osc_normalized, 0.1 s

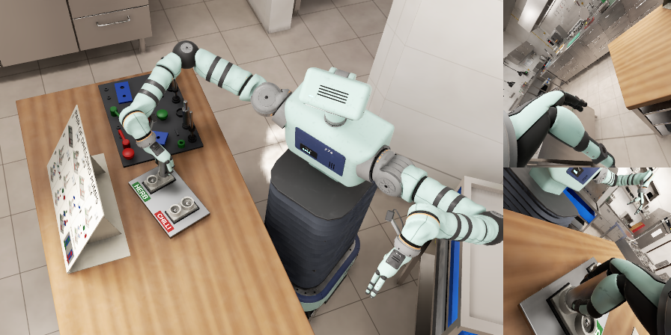R 427 -388 76, 0 3 -100, -1 100 3, 24, tips 12 19 105, 18 55 105, 3 55 105. L 417 375 267, 0 0 -100, -100 0 0, 81, tips 13 10 103, 18 -89 104, 3 -90 105. Base. Camera 1137 425 1544, -49 -33 -81, -62 78 6

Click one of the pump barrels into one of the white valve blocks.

[-0.002, -0.002, -0.022, 0.000, 0.000, 0.000, 0.77, 0.000, 0.000, 0.000, 0.000, 0.000, 0.000, 0.000, 0.000, 0.000, -0.002, 0.002, 0.000, 0.000, 0.000, 0.000, -1.00, 0.000, 0.000, 0.000, 0.000, 0.000, 0.000, 0.000, 0.000, 0.000, 0.000, 0.000, 0.000]
